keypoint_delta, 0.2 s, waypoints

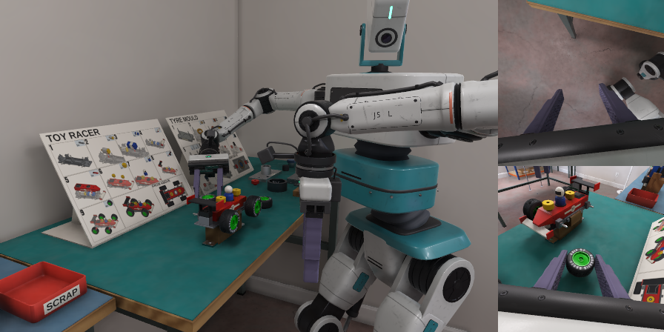R -121 341 1056, 5 54 -84, -100 5 -3, 56. L 111 319 608, 0 100 0, 12 0 99, 73. Base. Camera 392, 0 22 97, 100 -1 0

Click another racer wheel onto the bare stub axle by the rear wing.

R492481475491489493516518511 L500500500 B500500500
